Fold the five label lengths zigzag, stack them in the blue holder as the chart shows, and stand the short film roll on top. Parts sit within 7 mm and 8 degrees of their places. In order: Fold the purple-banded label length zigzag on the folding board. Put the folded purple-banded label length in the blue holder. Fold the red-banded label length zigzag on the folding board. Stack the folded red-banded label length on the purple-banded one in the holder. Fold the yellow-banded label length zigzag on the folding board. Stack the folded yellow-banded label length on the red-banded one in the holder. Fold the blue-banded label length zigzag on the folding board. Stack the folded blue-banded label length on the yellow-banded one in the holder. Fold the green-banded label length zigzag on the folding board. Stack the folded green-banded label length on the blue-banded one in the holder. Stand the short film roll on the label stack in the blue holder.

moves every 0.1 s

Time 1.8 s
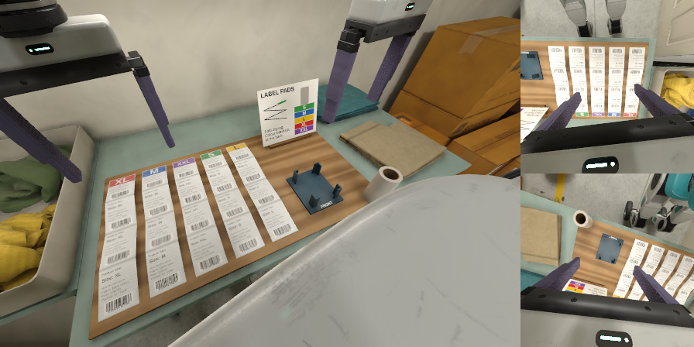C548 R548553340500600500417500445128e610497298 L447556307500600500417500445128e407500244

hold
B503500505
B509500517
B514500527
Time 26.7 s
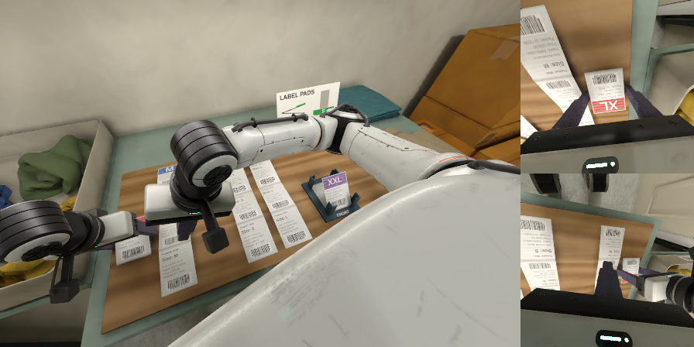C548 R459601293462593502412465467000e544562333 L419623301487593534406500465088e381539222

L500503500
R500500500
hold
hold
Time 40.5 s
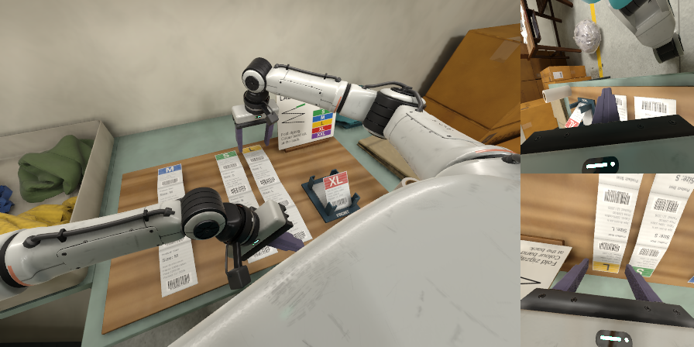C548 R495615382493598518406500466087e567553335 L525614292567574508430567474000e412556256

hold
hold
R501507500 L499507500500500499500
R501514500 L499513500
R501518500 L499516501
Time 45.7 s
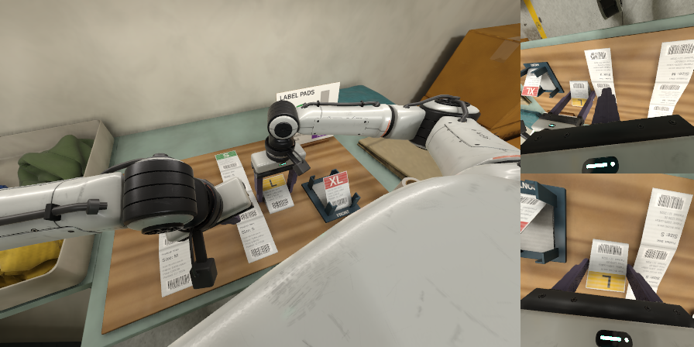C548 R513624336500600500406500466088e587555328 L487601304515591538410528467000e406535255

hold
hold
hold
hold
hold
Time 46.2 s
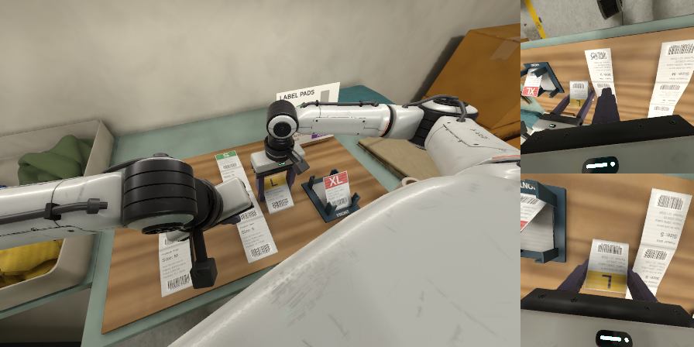C548 R512624336500600500406500465077e587555328 L487601304515591538410528467000e406535255

hold
R501494500
R503486499
R507477499
R512471498
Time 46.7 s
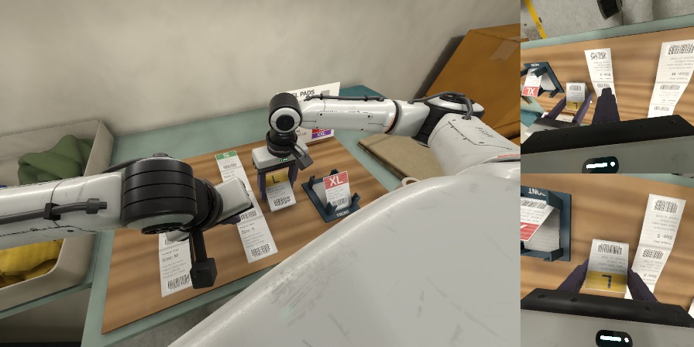C548 R514619335500600500406500465077e589553328 L487601304515591538410528467000e406535255

R519466497500500500497
R526464496
R533465495
R537469495
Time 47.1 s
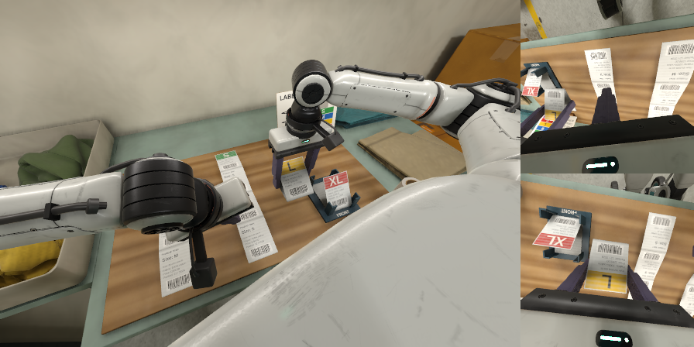C548 R525603334500600501406500465077e599545323 L487601304515591538410528467000e405535255

R542477495
R545485494
R545495493
R542503495
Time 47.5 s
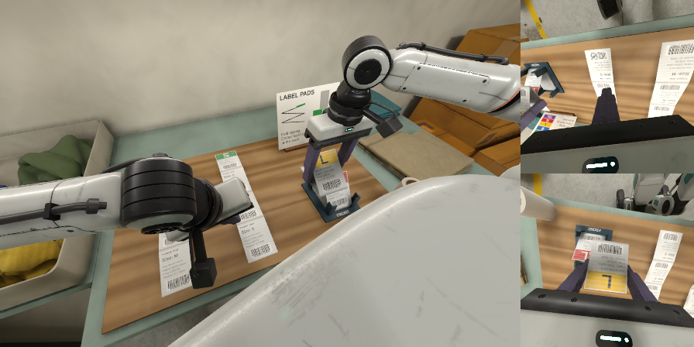C548 R544596331500600501406500465077e615536308 L487601304515591538410528467000e405535255

R534507499
R526508504
R512510510
R501512514
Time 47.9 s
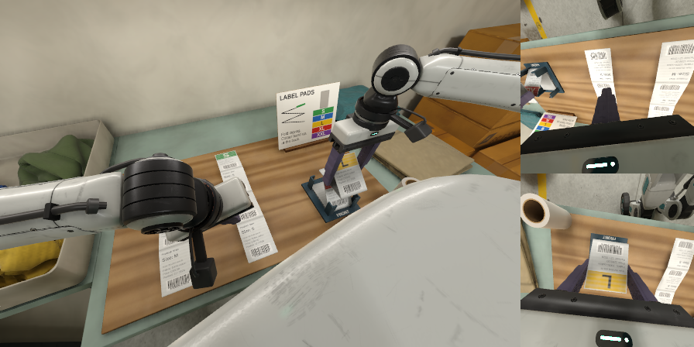C548 R555600333500600500406500465077e622531298 L487601304515591538410528467000e405535255

R497517510 L500500500
R499519504
R500514500
R500508500
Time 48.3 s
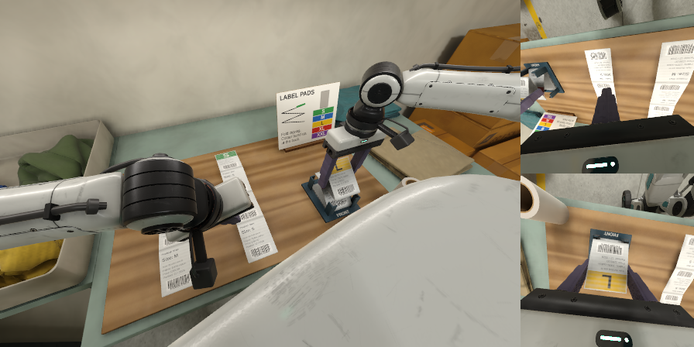C548 R554607335500600500406500465077e621532301 L487601304515591538410528467000e405535255

R499504500
hold
hold
hold
R500504500
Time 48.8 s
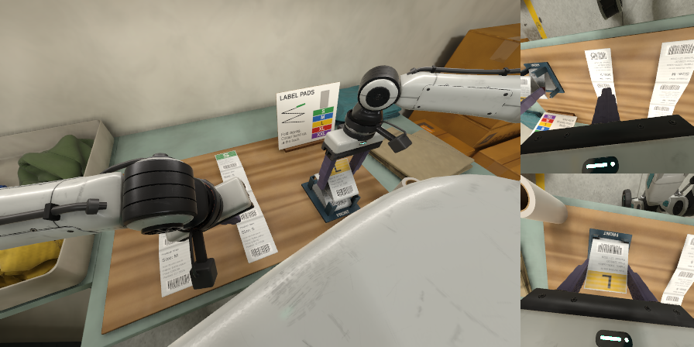C548 R554608335500600500406500465077e620532301 L487601304515591538410528467000e406535255

R500508500
R500513500
R500516500
R500518500
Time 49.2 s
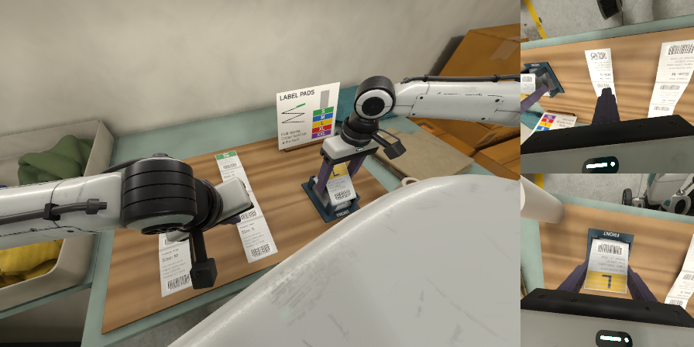C548 R554613335500600500406500465077e620533302 L487601304515591538410528467000e406535255

R500519500500500500510
R500516501
R500511500
R500505500
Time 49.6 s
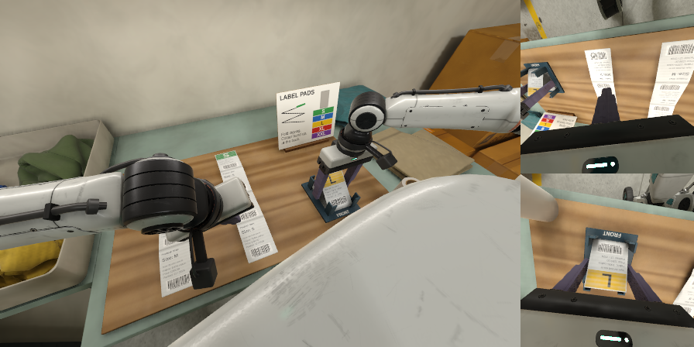C548 R554620335500600500406500465087e619534303 L487601304515591538410528467000e406535255

hold
hold
R500500500
hold
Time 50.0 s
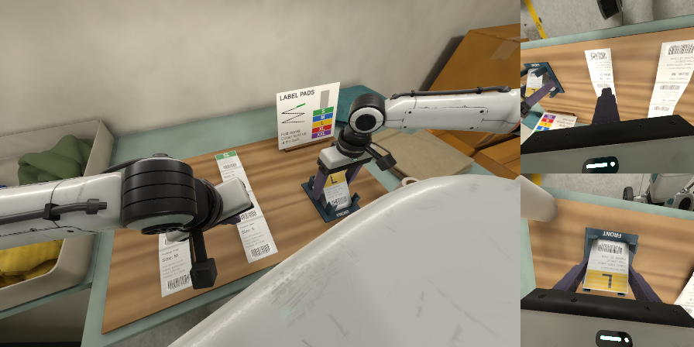C548 R554620335500600500406500465087e619534303 L487601304515591538410528467000e406535255

hold
hold
R500490500 L492501506499500501540
R500479500 L484503513499500502540
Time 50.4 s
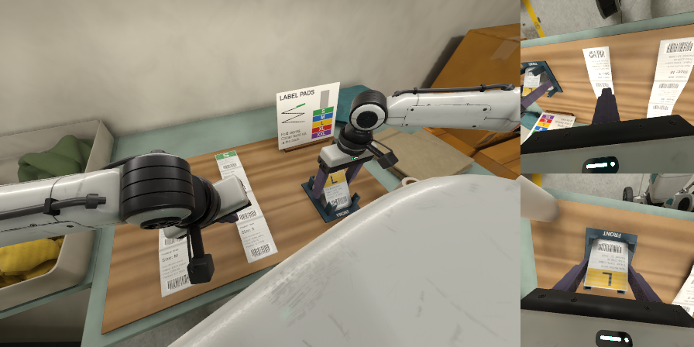C548 R554617335500600500406500466087e619534303 L485602305514592538410527467000e405535255

R500469500 L477504519499500502540
R500462500e501498497 L471505524499500502540e493498494
R500455500e503499496 L465505529498500503540
R497452498 L462505532497500505540
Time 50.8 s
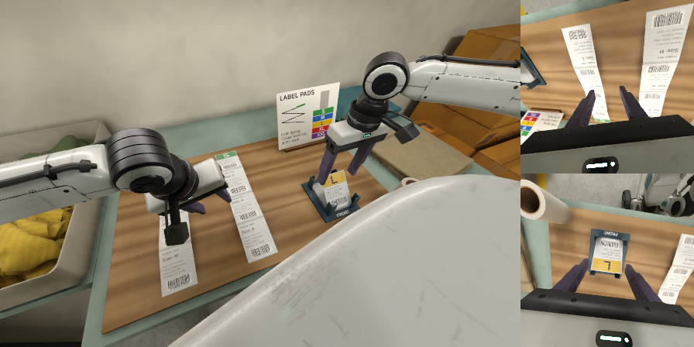C548 R554600335500600501406500465087e621532300 L471604317510593535409522466068e402535252

R486461489499500500500 L460506534497500505530
R473474480499500500460 L460507534497500505500
R464491474499500500460 L459507534497500506500
R459505470499500500460 L460506533498500506500
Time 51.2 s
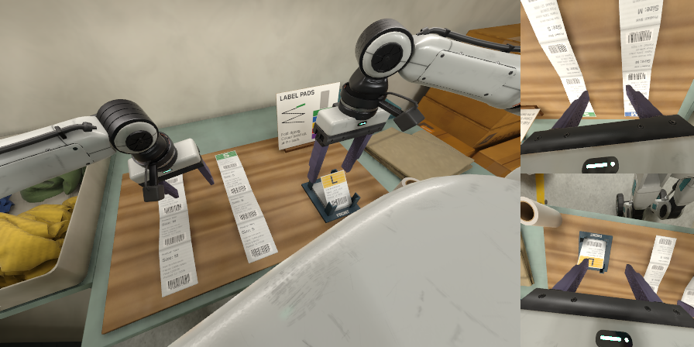C548 R542591326500600500406500466077e616536308 L453607332502595530407513466089e404536253

R457511469 L460506533498500506500e511501510
R456511469499500502460 L460506534497500506500e516500513
R456511468497500505460e467514527 L461506534498500506500e520502514
R456512467495499508473e472512520 L463507532499500505500e521505515
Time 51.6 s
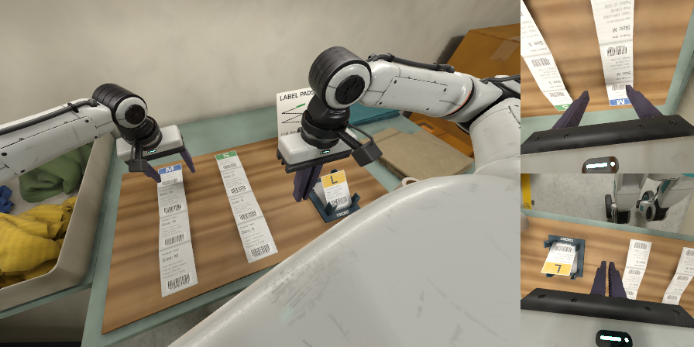C549 R523596312496600498406496465000e600543323 L436610346495597526406504466089e411537259

R455512467493499511500 L468507527499500504500
R454512467491499513500 L473508523499500503500
R453511467491499515500 L482509517
R453511467491499516500 L489509510
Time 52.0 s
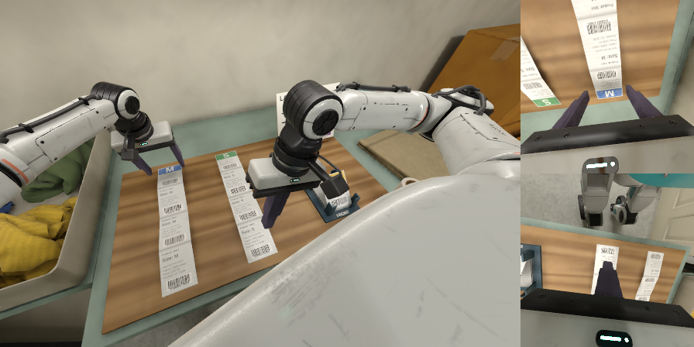C549 R502601298477596486410474465000e589550328 L426614355492597524406501466089e421541264

R454511466490498516500 L495505505501499501500
R454511467490498516500 L498502502
R454511468491499515500
R454512468491499515500e480526498
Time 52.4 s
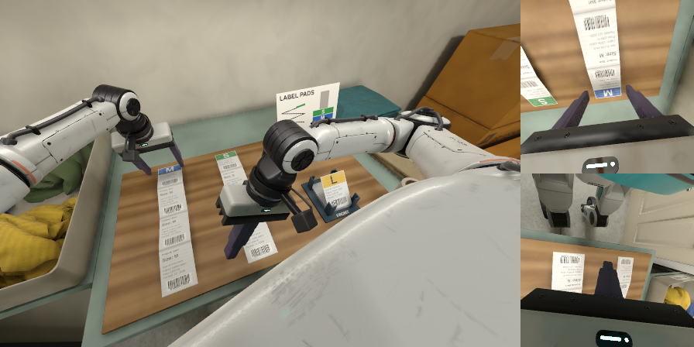C548 R482606283458586472419450469000e580561329 L425615355492597524406501465089e422542265

R455512469492499514500e478526497 L500500500
R458511471493499512500
R464510475495500509500
R470510481496500507500
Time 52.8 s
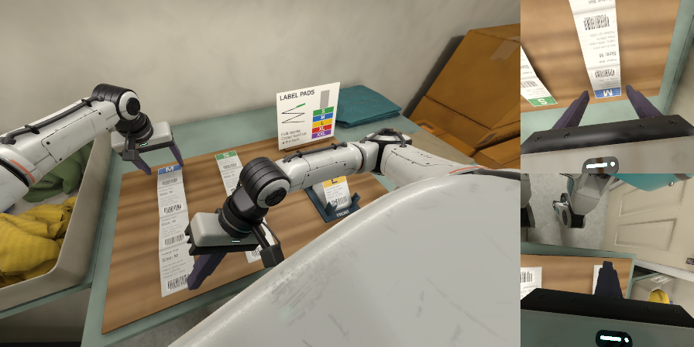C548 R465610271446576463428436473000e569572328 L425614355491597524406501465089e422541265

R480511488498500505500
R489512493499500503500
R496508497
hold
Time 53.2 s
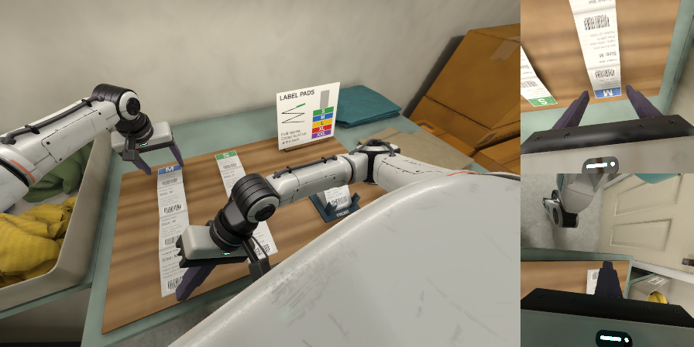C548 R461614268443573462430433474000e566578325 L425614355491597524406501465089e422541265

hold
R501507502 L501507500
R501513504 L501515500500500501500
R501516504 L500518501
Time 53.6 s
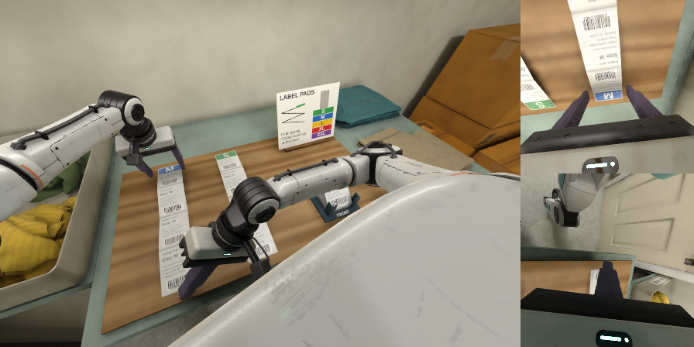C548 R461618269443573462431433474000e567578325 L425618355491597524406500465089e423543265

R500515502 L500516501
R500512501 L500512500
R500508501 L500507500
hold
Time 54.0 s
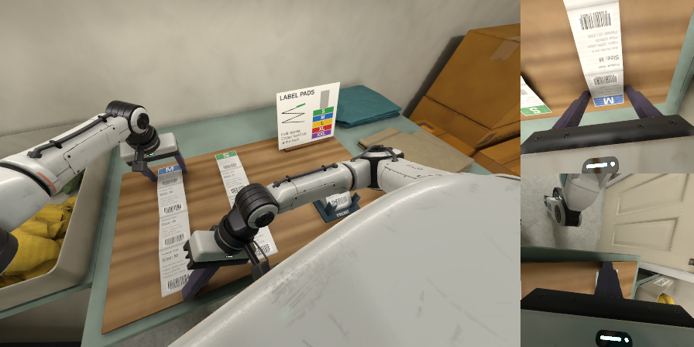C548 R461622269443573462431433474000e569580323 L425623355491597524406500465089e424546265

hold
L500500500500500500487
hold
hold
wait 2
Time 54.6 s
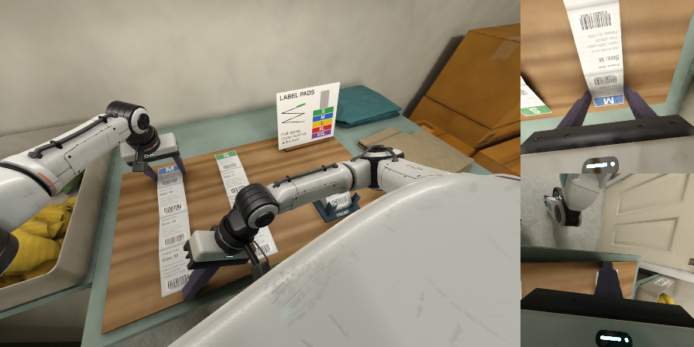C548 R461622269443573462431433474000e569580323 L425623356491597524406500465077e425546265

hold
hold
L500500500500500500497
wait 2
L501499497
L503499493
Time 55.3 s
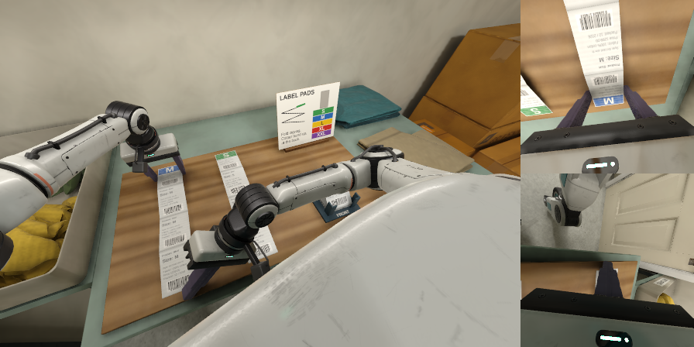C548 R461622269443573462431433474000e569580323 L426623355491597524406500465077e423546265

L504498488
L506496483e477492489
L508494477e474489487
L511492471e472490484
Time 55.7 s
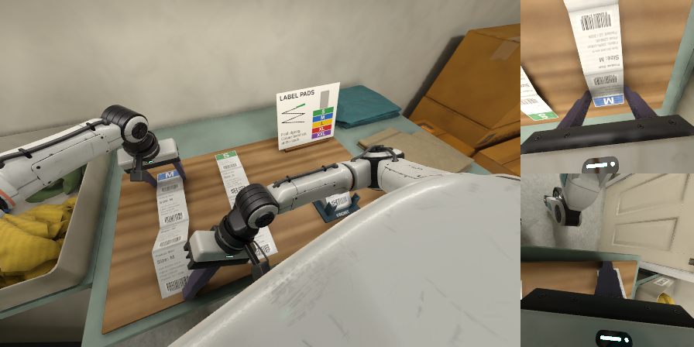C548 R461622269443573462431433474000e569580323 L429621346490596525406500465077e414543260

L513490466e473488483
R499500500501500500500 L514486463e474485481
R497499504505504501500 L515481461e477485482
R495498511509509503500 L514477463e481484483
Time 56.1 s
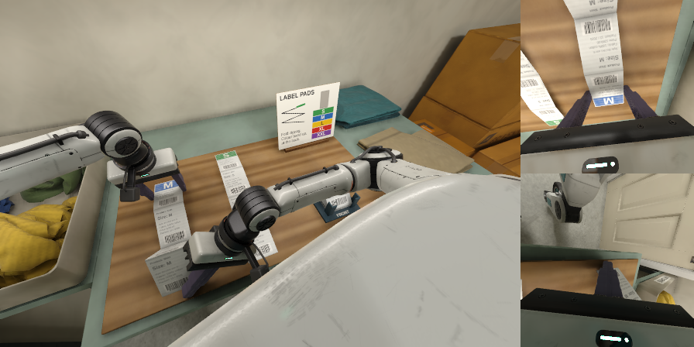C548 R461622271441574468430433474000e569580323 L435614330490596525406500465077e402537252

R491497522511511505500 L512474468e485482485
R488499533511511505500 L510474474
R485500542511511504500e499500499 L508477481
R483501547512512504500e497499500 L506482485
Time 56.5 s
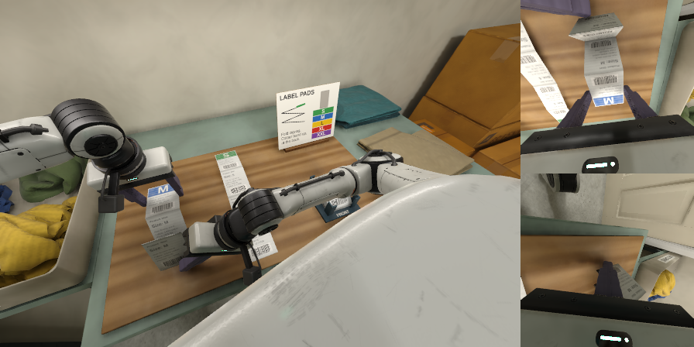C548 R455621286432573492430433474000e569582322 L439603319490596525406500465077e397530246

R483500548513512504500 L504487489
R484498546512511504500 L504493490
R487498541508508503500 L504497491
R492499534505505502500 L504500491
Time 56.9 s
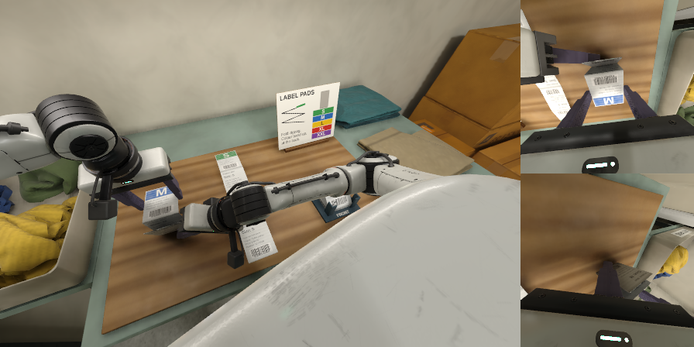C548 R449621305429570511430433474000e567583321 L440601315491597524406500465077e395528245

R508497521 L504503490501500500500
R525494509501500499500 L504507490503500501500
R538488496500498493500e523479508 L503512491505500502500
R543482488500497487500e512474513 L503517492506500502500
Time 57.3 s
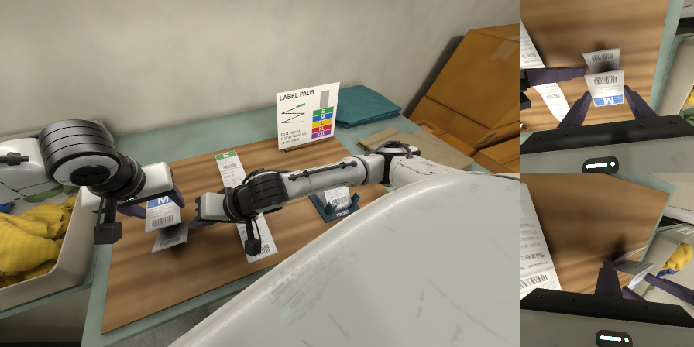C548 R461617307434574512426438472000e575577323 L442604311489595530406500465077e393529242

R542476486500496483500 L502524494505500502500
R540473488499495482500 L501529496503501501500
R536475493497495483500 L501531499502501501500
R531479496496495485500 L500530500501500500511
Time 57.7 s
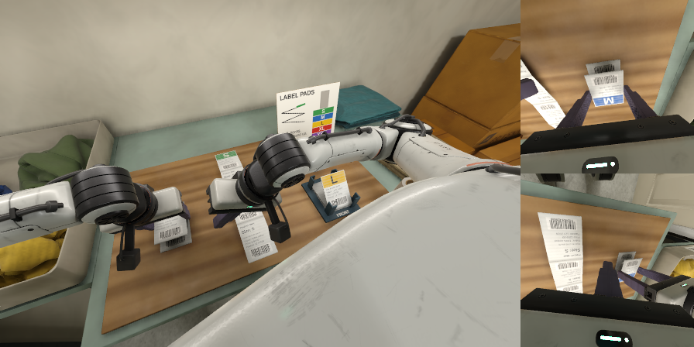C548 R477606303453588506416457468000e575565329 L443617309487593534406500466077e393536242

R523483497496496487500 L501525500e503512503
R515488498496497490500 L500518500
R507494499498498494500 L500509500
hold
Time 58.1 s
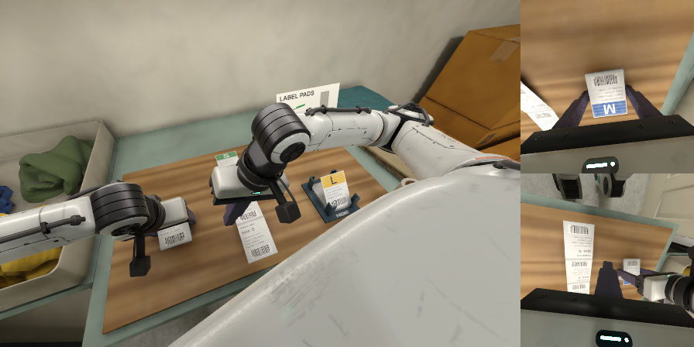C548 R483602302463593502412466467000e573560332 L443624310487593534406500465088e393540243

L500501500
hold
L500501500500500500500
hold
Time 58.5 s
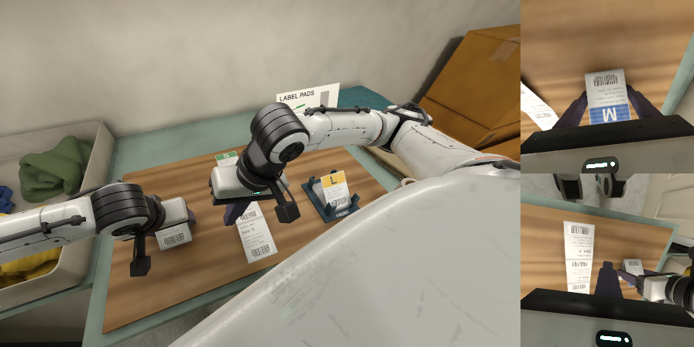C548 R483602302463593501412466467000e573560332 L443624310487593534406500465088e394540243

hold
hold
hold
L499491500
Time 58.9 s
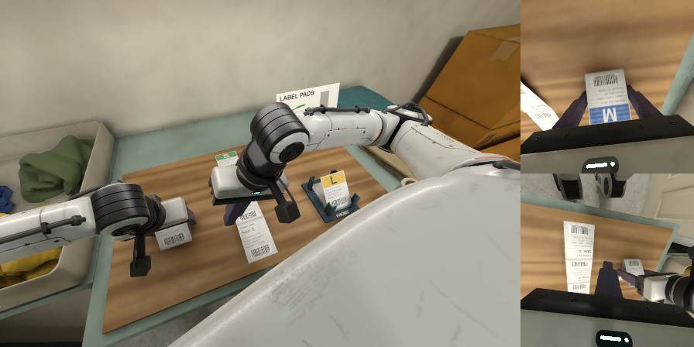C548 R483602302463593501412466467000e573560332 L443624309487593534406500465088e394540243

L499480500
L500469500
R499499500500500500540 L500462500
R492499501500500499540 L497455500e498473495
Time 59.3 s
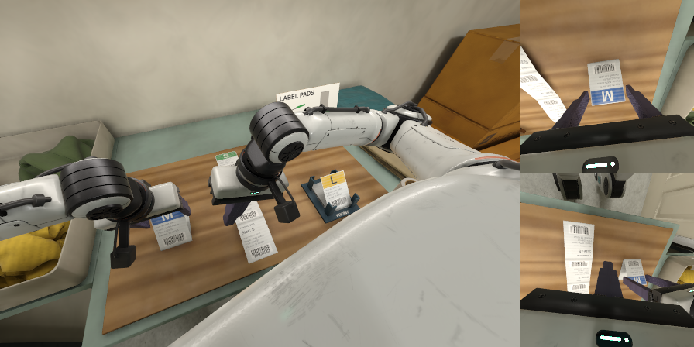C548 R482602302464593501412466467000e572560332 L442609310487593534406500465088e392534242

R483498503500500497540 L493453499e496471491
R475496504500500495540 L479459499499500500500
R469494505500500494540 L465467499
R464494505500500492540 L456474499499500499500
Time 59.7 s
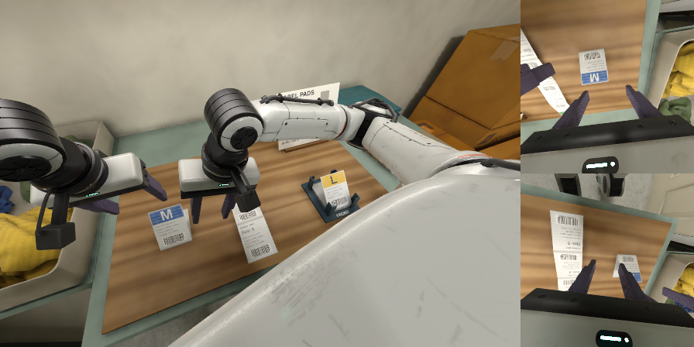C548 R471600304471596501410473467064e557559335 L431592309488593534406500465088e388524234

R460494506500500490534 L452480498
R457493507500500489500 L450484498499500500500
R457494506500499489500e442480491 L451488498
R459500506500499489500e449473489 L456492498
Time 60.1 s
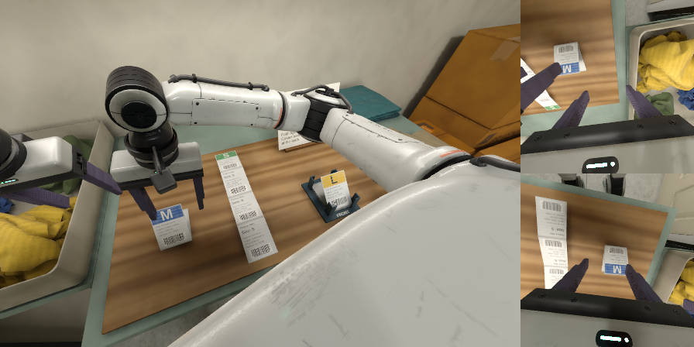C548 R452597307489599500407489466088e530553333 L410585308488594533406500466088e382524222

R464508506500500491500e456479486 L461496498
R476517505500500493500 L469499499
R489524503500500495500 L478501500
R496523502 L489500500499500500500e499498496
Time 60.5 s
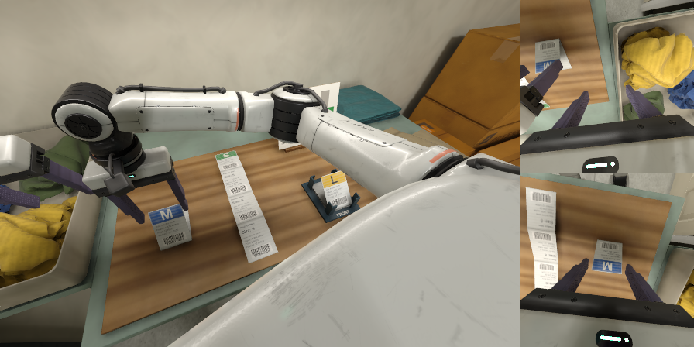C548 R443605308500600500406500466088e516548327 L398584308488594532406500466088e380525216

R499517501501500500500 L497500500
R500510500
R500504500500500500500
hold
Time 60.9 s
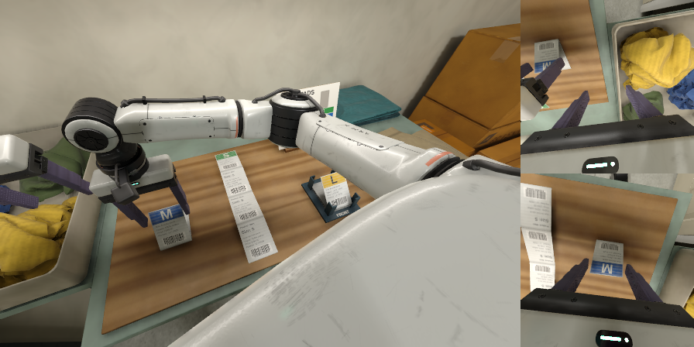C548 R443609309500600500406500466088e515551326 L398584308489594532406500466088e380524216

hold
hold
R500508500
R500518500
R500525500
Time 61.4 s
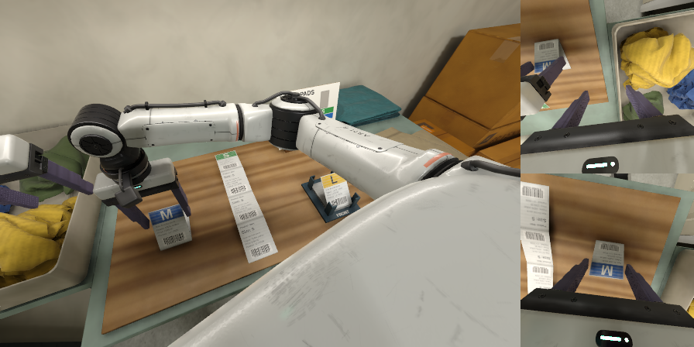C548 R443612309500600500406500466088e516553326 L398584308488594532406500466088e380524216

R500527500
R500524500
R500519500
R500513500
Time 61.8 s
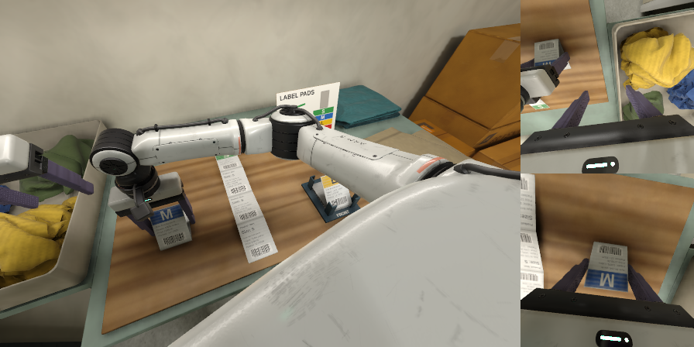C548 R443623309500600500406500466088e516558325 L398584308488594532406500466088e380524216

R500507500
R500503500
hold
R500501500500500500487
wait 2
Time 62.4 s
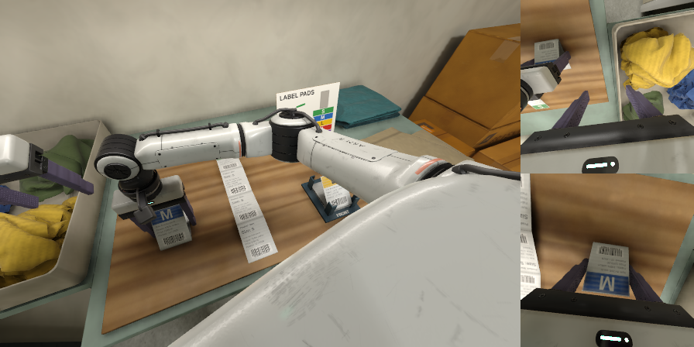C548 R443624309500600500406500466088e516559325 L398584308488594532406500466088e380524216

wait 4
R500501500500500500497
hold
hold
R502494500
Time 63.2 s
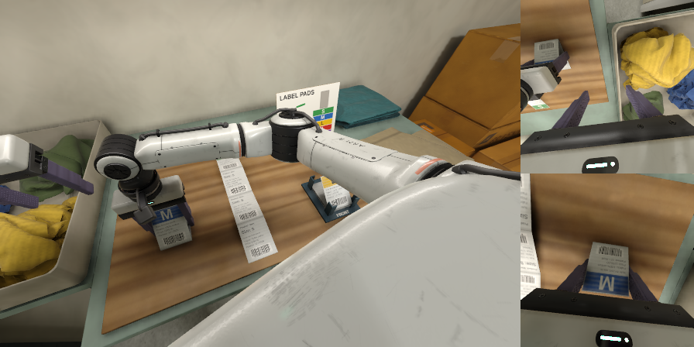C548 R443624309500600500406500465077e516559325 L398584308488594532406500466088e380524216

R505487501
R513481503e512489510
R523481505
R535483508
